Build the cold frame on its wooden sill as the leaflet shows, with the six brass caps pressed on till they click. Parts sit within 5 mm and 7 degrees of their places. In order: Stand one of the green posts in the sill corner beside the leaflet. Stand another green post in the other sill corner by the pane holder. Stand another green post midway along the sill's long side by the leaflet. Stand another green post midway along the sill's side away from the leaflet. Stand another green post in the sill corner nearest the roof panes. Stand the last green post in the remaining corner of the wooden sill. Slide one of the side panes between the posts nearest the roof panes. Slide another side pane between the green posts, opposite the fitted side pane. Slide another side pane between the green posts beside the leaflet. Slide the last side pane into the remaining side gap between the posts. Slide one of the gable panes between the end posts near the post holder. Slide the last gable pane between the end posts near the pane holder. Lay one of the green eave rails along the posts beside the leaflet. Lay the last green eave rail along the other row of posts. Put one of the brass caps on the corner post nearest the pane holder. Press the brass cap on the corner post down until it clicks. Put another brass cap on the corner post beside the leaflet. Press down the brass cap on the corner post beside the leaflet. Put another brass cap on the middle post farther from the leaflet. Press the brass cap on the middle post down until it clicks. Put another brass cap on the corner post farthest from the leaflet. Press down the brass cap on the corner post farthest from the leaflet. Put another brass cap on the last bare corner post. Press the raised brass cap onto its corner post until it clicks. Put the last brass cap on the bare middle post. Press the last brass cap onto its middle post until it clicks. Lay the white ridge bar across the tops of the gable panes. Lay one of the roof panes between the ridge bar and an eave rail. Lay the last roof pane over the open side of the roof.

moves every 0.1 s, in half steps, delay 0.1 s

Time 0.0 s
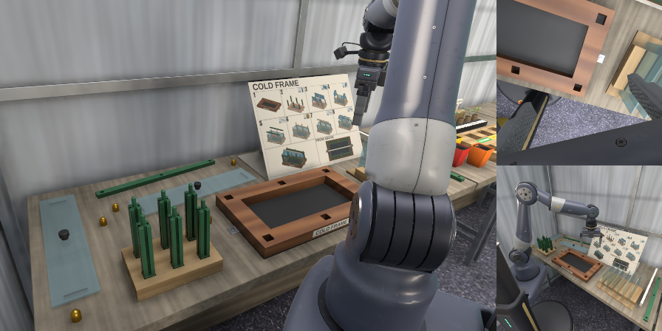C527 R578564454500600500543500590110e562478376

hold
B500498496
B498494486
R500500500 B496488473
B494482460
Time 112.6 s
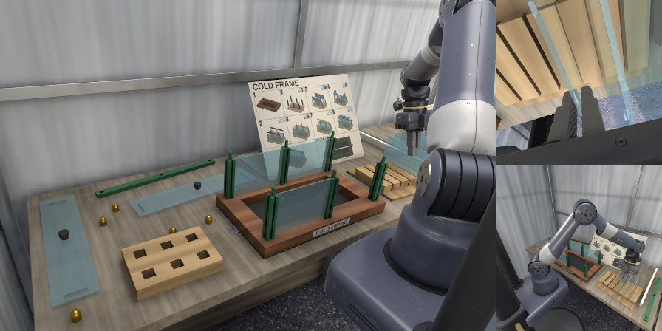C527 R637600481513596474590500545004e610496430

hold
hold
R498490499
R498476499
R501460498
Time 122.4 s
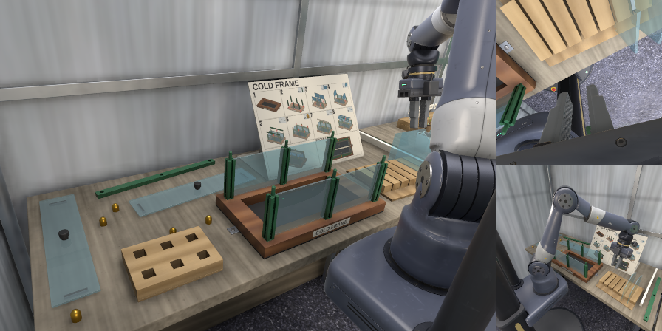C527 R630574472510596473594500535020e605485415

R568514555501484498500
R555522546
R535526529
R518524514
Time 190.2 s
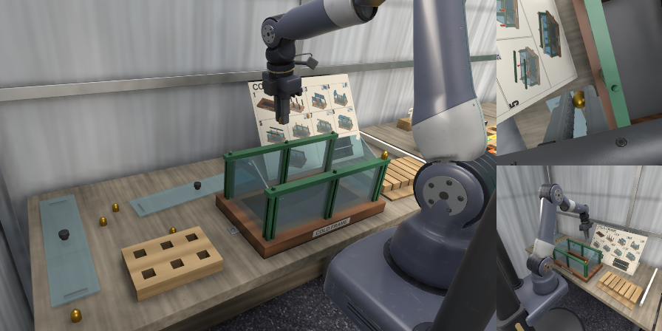C527 R537574469514599509551500414015e573480401

R608504531
R605506531
R594508528
R580512523
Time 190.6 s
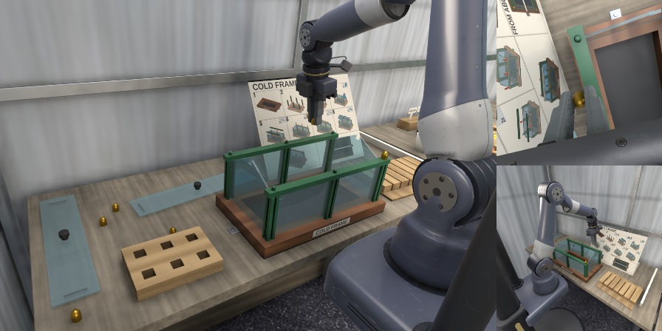C527 R560576475514599509551500414015e581478402

R554516517
R531516509
R514510503
hold
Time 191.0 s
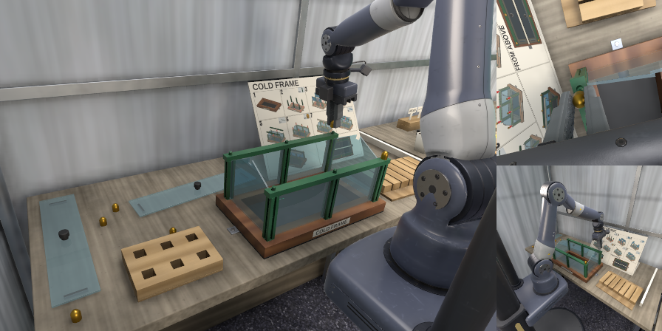C527 R571579478515599509551500414015e583479404

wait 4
R500500500
hold
hold
hold
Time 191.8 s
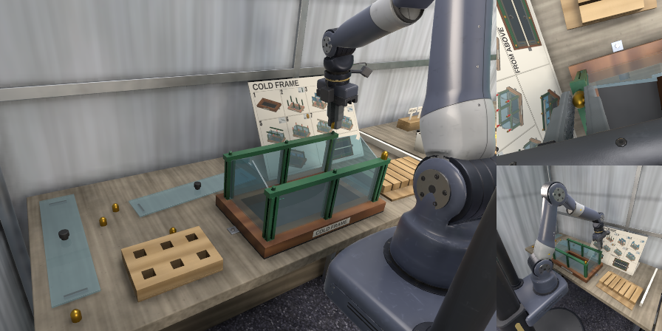C527 R571579478515599509551500414015e583479404

R500502500
R500506500
R500510500
R501512498
R501512498
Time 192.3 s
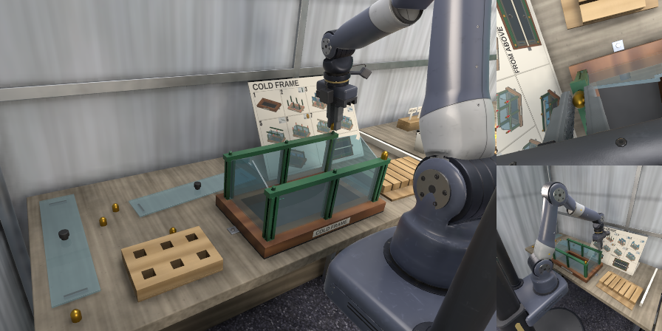C527 R570581478515599509551500414015e583479405

R501510498
hold
hold
hold
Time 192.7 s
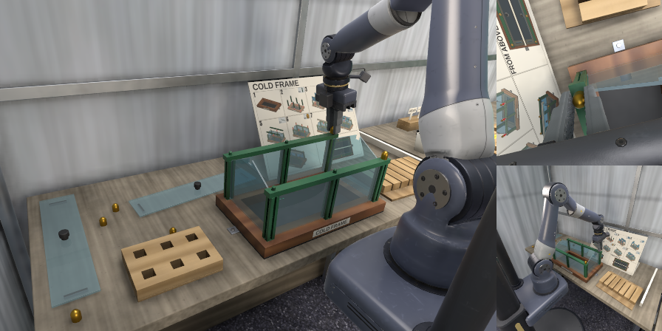C527 R571583478515599509551500414015e583480405

R500500500500500500511
hold
hold
hold
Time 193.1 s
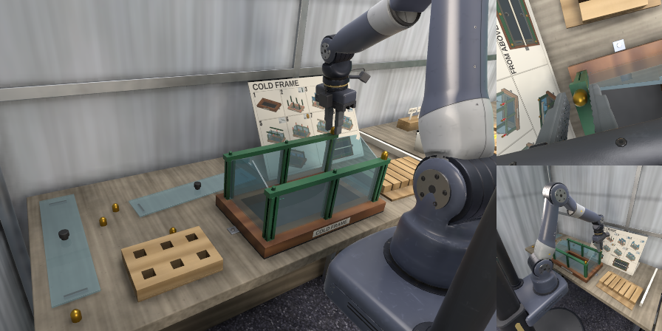C527 R570583478515599509551500414026e583480406

R503492499
R503480499
R501478498497500505500
R498484499494500512500
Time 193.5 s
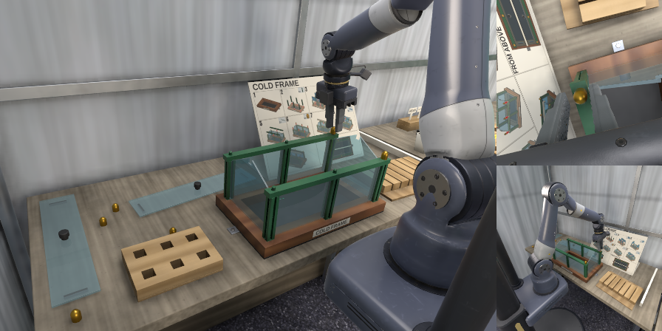C527 R570580478513599508551500414026e583479404

R500488500491500518500
R500488500490500520500
R501492498491500513500
R501496498495500506500
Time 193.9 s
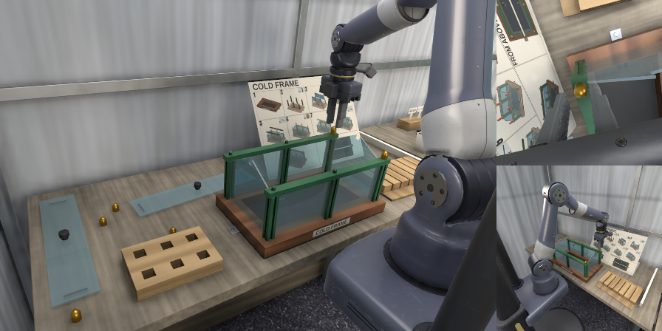C527 R570578478501600501551500414026e586479405

hold
hold
R501500498500500500474
hold
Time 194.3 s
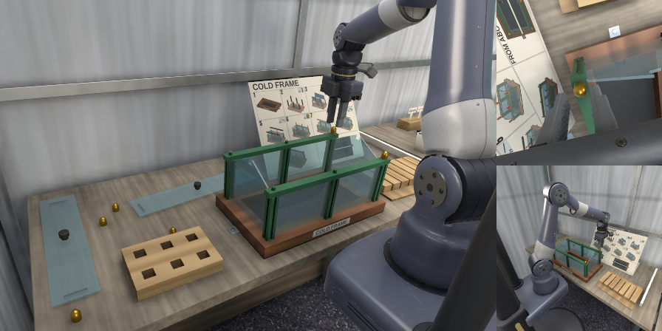C527 R570578478500600500550500414021e586479406

hold
hold
hold
hold
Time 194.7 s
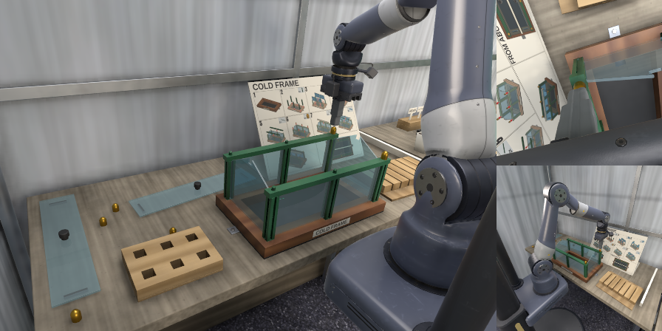C527 R570578478500600500550500414000e586479406

R500504500
R500512500
R501518498
R501520498
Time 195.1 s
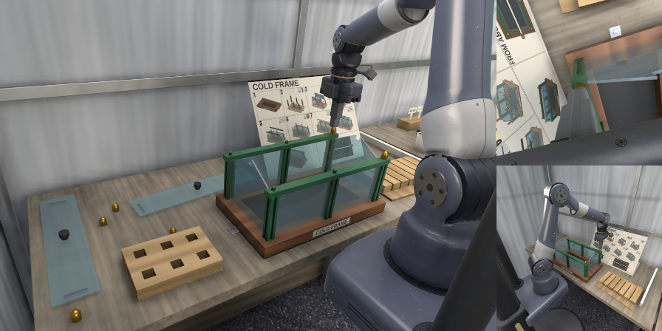C527 R570579478500600501550500414000e586479406

R501528498
R501532498
R502532496
hold
hold
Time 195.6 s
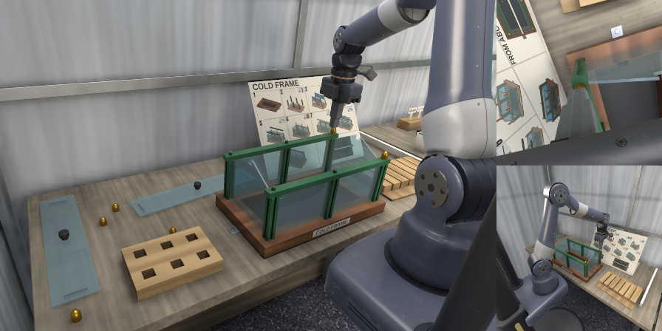C527 R570579478500600501550501414000e586480406

hold
R501520498
R501506498
R501490498
R498474495
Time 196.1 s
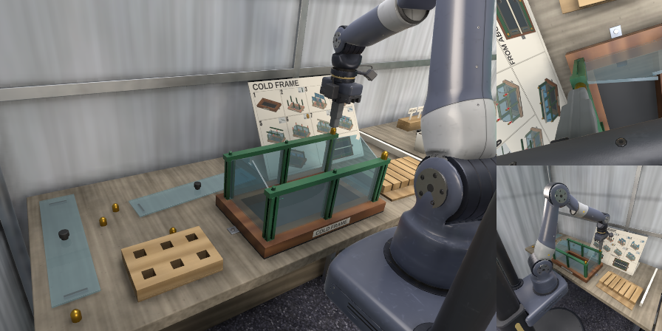C527 R570579478500600500550500414000e586480406

R480460483502498501500
R457460469500494500500
R434474453500486500500
R417488442500478500500
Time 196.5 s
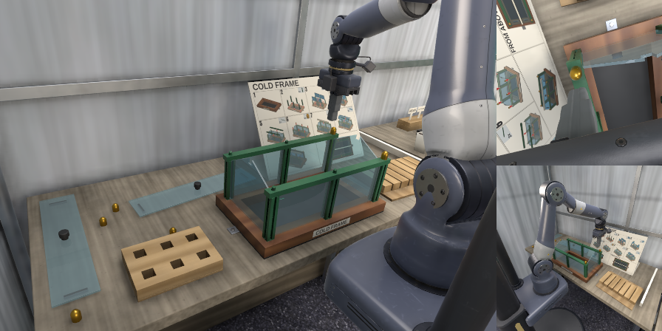C527 R563572474500600501553500415000e584477399

R417498439500472500500
R422504442500466500500
R424506443499462502500
R424508446499462502500
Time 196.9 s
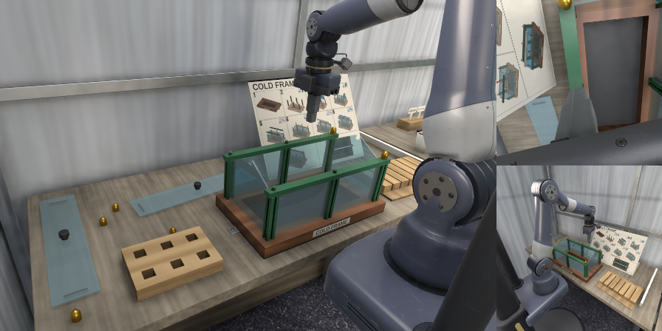C527 R545572461501600501572500430000e580476393

R428508447499462502500
R428510447499462502500
R426510447500462500500
R428508447500462500500
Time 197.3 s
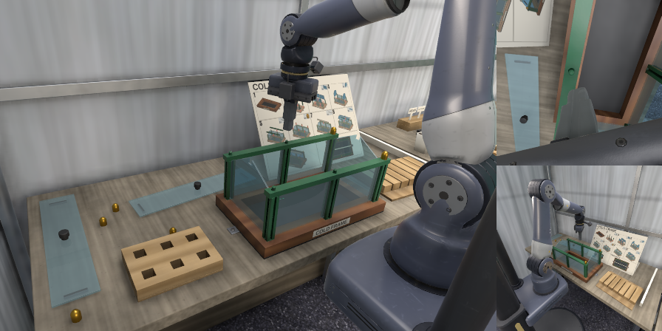C527 R529574449500600501589500454000e576476391

R427508449499462502500
R425508448497464501500
R428508447499464502500
R428510447499462502500
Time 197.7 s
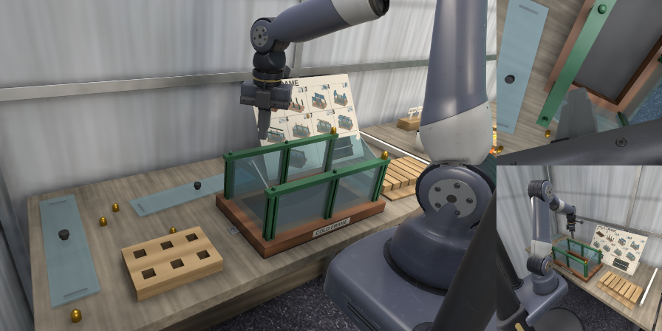C527 R512576438500600501598500481000e568478390

R428508447500462500500
R426508447500462500500
R426508447499462502500
R428512447499464502500
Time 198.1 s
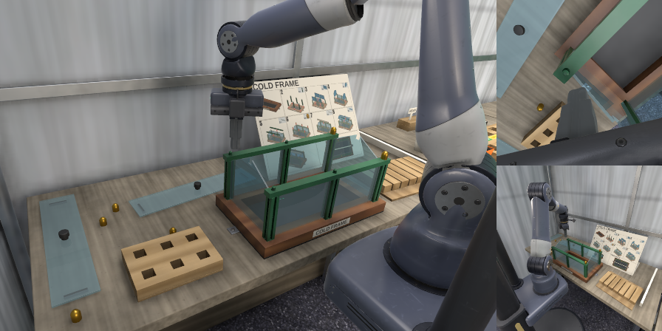C527 R495578426500600501600500510000e559481389

R430518448499464502500
R430526448500462500534
R431542451500466500500
R431560451499470502500
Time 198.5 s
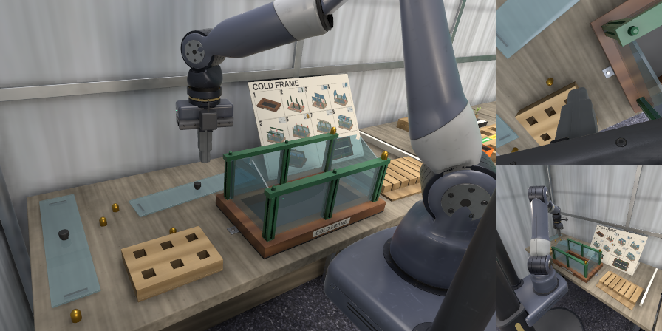C527 R479583415500600501593499537006e547487387

R444576460499478502500
R457586469499486502500
R474588480499494502500
R488578489
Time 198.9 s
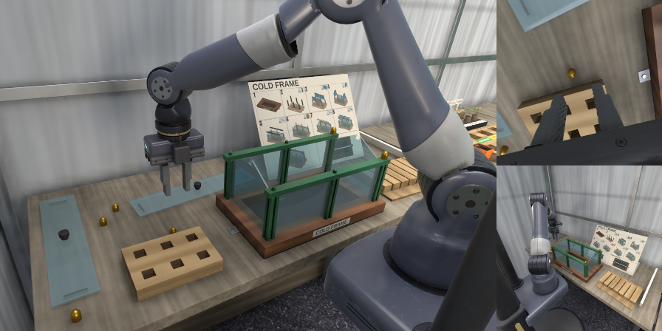C527 R467600407500600500586500550034e534496387

R496556495
R499534497
R503516499
hold
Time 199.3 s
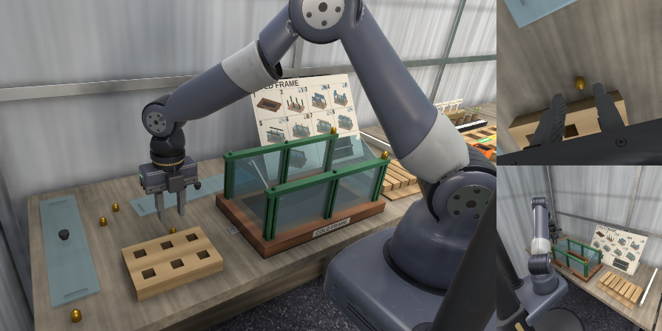C527 R466612406500600500586500550034e530501388

hold
hold
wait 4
R503510499
R503524499
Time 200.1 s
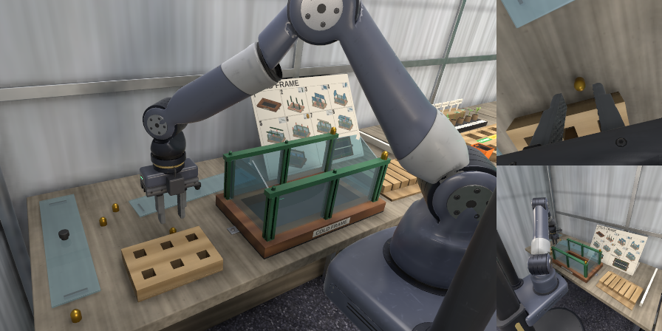C527 R466612406499600500586500550034e529501388

R503536499
R503538499
R503534499
R502522501
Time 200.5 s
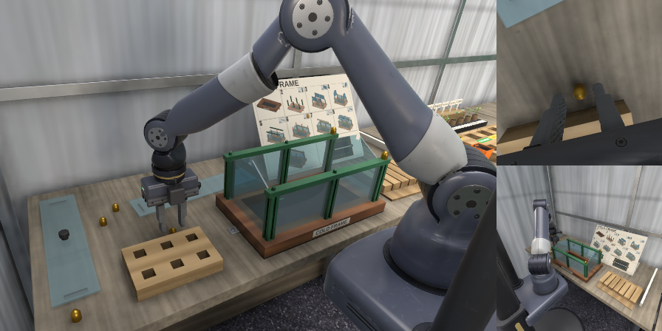C527 R466620406500600500586500550034e526505389

R502510501
hold
hold
R503498499500498500466
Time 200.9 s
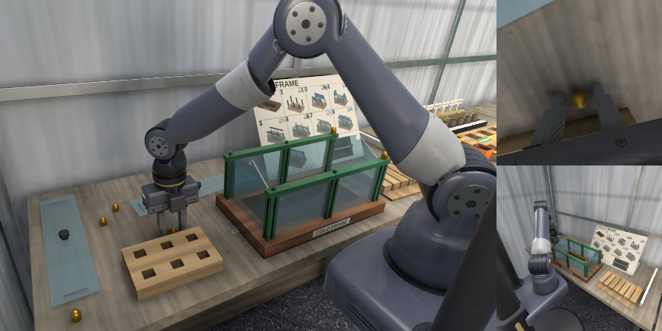C527 R466622406500600500586500550034e525506389

hold
R503498499500500500500
hold
R502500501
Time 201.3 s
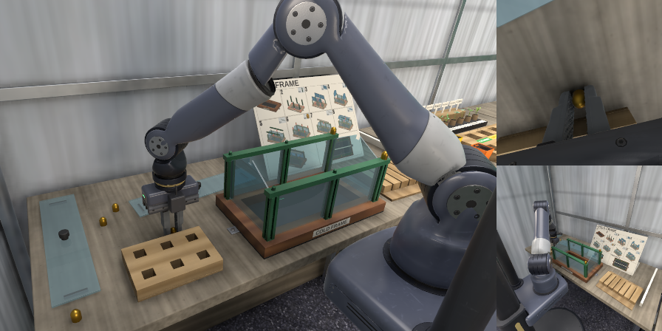C527 R466622406500600500586500551015e525506389

hold
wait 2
R502490501
R502478501
R503458499
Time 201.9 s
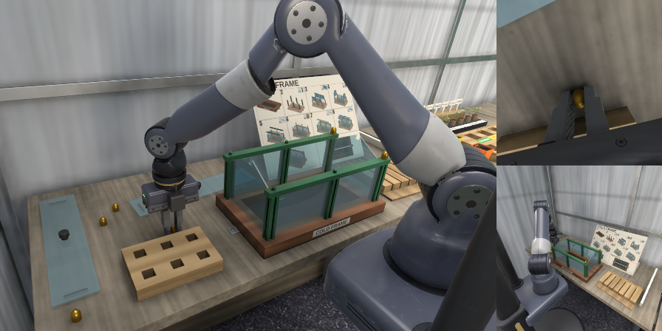C527 R466620406500600500586500551015e526505389

R503440499
R507416499
R513400502
R525394504
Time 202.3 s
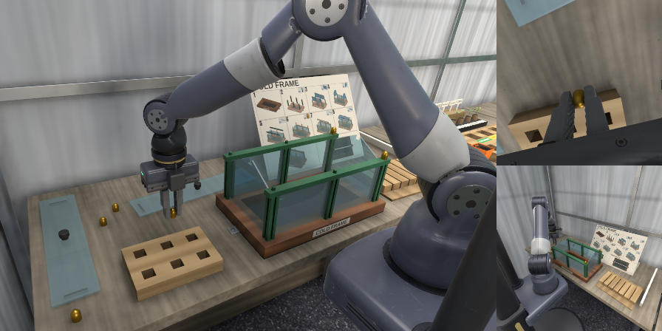C527 R467603406499600500586500551015e534496387

R538398504
R557404507
R573420511
R588432513
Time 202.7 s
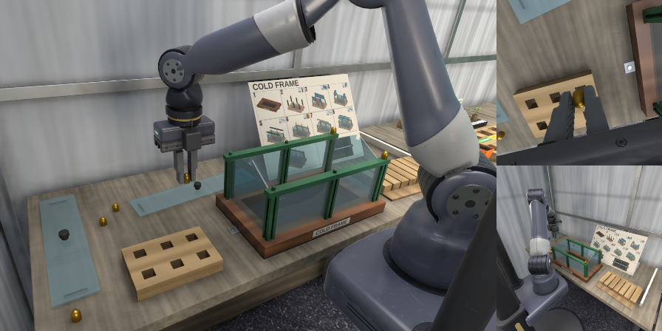C527 R479583408499600500586501551015e550484385

R596450513
R601462513
R607472514
R609478515
